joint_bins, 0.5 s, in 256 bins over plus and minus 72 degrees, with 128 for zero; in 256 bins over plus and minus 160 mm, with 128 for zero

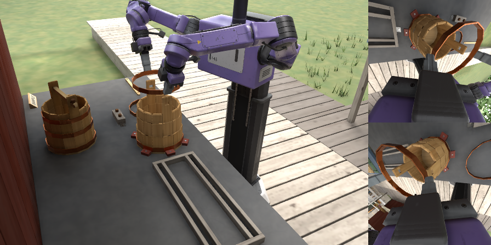R joints 125 60 72 116 -39 -80 96, 468 -139 1084, 17 43 -89, -32 -83 -46, 0. L joints 128 22 51 75 3 -89 37, 545 62 1084, -16 -42 -89, -32 -83 45, 0. Torso joints 730. Base. Camera 1265 828 1595, -62 -59 -52, -69 72 1

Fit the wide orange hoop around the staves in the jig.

128 128 128 128 128 128 128 0 128 128 128 128 128 128 128 0 128 126 128 130
